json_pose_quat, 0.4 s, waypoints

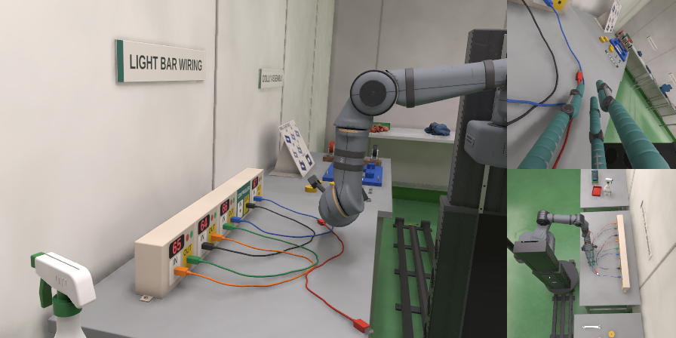R -62 -412 57, -91 -15 -39, -39 -7 92, 30. Base. Camera 1197 -297 442, -94 -27 -21, -28 96 4
{"arm": {"position": [-0.062, -0.412, 0.057], "rotation": [0.420, 0.639, -0.537, -0.356], "gripper": 0.030}, "base": [0.000, 0.000, 0.000]}

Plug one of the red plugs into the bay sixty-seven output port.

{"arm": {"position": [-0.102, -0.439, 0.050], "rotation": [0.476, 0.721, -0.420, -0.277]}}
